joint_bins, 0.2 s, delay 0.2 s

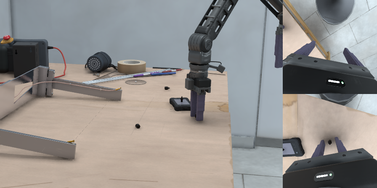R joints 44 23 20 115 -41 41 24, 422 -384 17, 0 0 -100, 31 95 0, 40. L joints -52 18 -19 101 -11 73 37, 417 11 262, 0 0 -100, 0 100 0, 110. Torso joints 497. Camera 1532 817 518, -56 -79 -25, -81 58 1

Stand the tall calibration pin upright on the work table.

129 114 133 127 141 140 118 217 128 128 128 128 128 128 128 255 128
